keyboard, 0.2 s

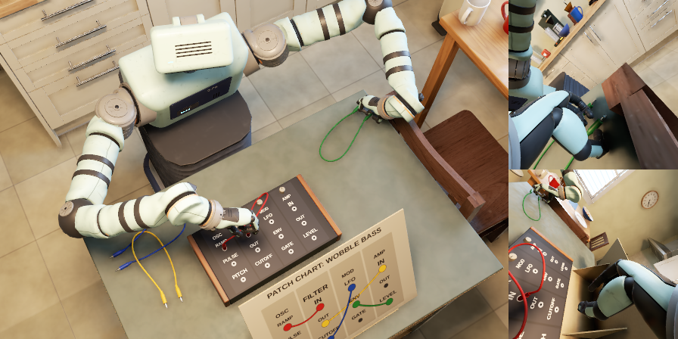R -41 1217 446, 21 96 -16, 97 -20 11, 12, tips 13 22 104, 12 57 105, 5 36 63. L 310 1411 876, 0 100 0, 73 0 -68, 12, tips 14 -22 90, 14 -57 91, 6 -36 62. Base. Camera 1414, -2 89 45, 100 2 0

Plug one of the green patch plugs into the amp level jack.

R> x1 L> f6 x1
